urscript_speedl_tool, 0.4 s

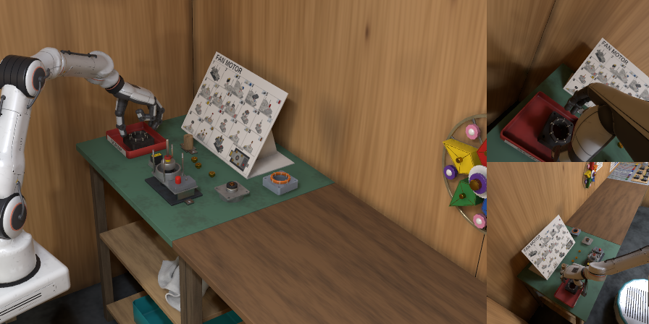R -336 1141 2241, 1 100 1, 82 -2 57, 88, tips 21 12 177, 33 121 178, 9 122 178, -14 56 93, -30 55 84. Camera 1217, 1 49 87, 100 -2 0

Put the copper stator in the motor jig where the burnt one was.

speedl(in_tool([-0.001, 0.000, -0.015, 0.00, 0.00, 0.00]), a=5)
rq_move(85)
set_thumb([0.000, -0.006, 0.000])
set_index([0.000, 0.008, 0.000])
set_middle([0.000, 0.006, 0.000])
set_ring([0.000, 0.000, 0.000])
set_little([0.000, 0.000, 0.000])
